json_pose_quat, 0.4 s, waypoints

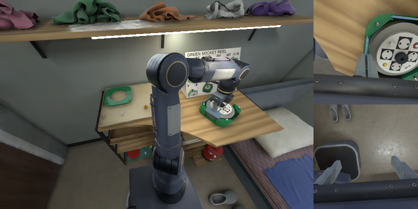R 328 -349 842, 0 0 -100, 0 -100 0, 110. L 370 378 877, 2 -5 -100, 89 45 0, 3. Base. Head 78 47. Camera -13 78 1309, 14 67 -73, 98 -20 0
{"right": {"position": [0.328, -0.349, 0.842], "rotation": [0.001, -1.000, 0.000, 0.001], "gripper": 0.110}, "left": {"position": [0.370, 0.378, 0.877], "rotation": [0.023, 0.525, 0.851, -0.013], "gripper": 0.003}, "base": [0.000, 0.000, 0.000], "head": [1.370, 0.821]}

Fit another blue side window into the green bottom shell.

{"right": {"position": [0.329, -0.348, 0.842]}, "left": {"position": [0.371, 0.376, 0.874], "rotation": [0.004, 0.526, 0.851, -0.002], "gripper": 0.000}, "head": [1.369, 0.821]}
